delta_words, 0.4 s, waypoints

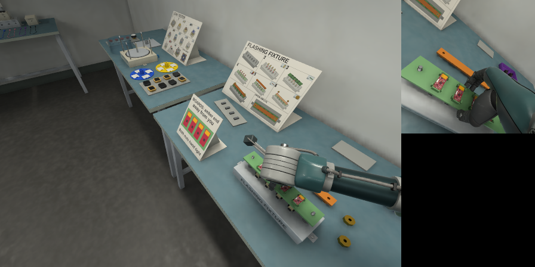R 245 506 286, 1 100 1, 83 -1 55, 48, tips 15 15 124, 23 77 125, 6 77 125, -10 43 56, -22 42 51. Base. Camera 599, 0 71 70, 100 0 0

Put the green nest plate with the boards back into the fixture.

R down 16 away 1 ccw 1 close 14t504540488i498479495m500480493r500500500l501499500 B500500500
